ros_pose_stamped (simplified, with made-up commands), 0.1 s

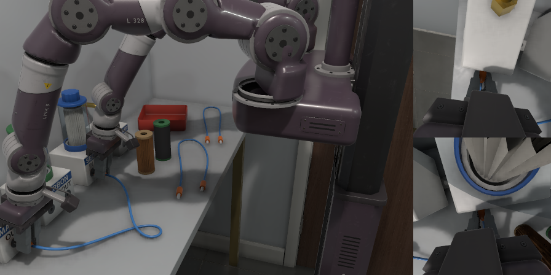R 501 106 839, 20 -1 -98, 0 -100 1, 14. L 499 398 839, 20 1 -98, 0 -100 -1, 14. Base. Camera -31 875 1382, 26 -86 -44, -96 -29 0
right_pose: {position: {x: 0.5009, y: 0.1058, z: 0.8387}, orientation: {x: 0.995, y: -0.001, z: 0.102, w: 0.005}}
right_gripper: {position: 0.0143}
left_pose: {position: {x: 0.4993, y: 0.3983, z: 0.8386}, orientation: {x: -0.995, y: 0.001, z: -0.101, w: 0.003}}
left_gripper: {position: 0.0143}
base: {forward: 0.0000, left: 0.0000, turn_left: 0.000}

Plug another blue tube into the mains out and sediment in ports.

right_pose: {position: {x: 0.5047, y: 0.1057, z: 0.8377}, orientation: {x: 0.994, y: -0.001, z: 0.105, w: 0.000}}
right_gripper: {position: 0.0000}
left_pose: {position: {x: 0.5035, y: 0.3988, z: 0.8384}, orientation: {x: -0.995, y: 0.002, z: -0.104, w: 0.004}}
left_gripper: {position: 0.0001}
base: {forward: 0.0001, left: -0.0001, turn_left: -0.001}
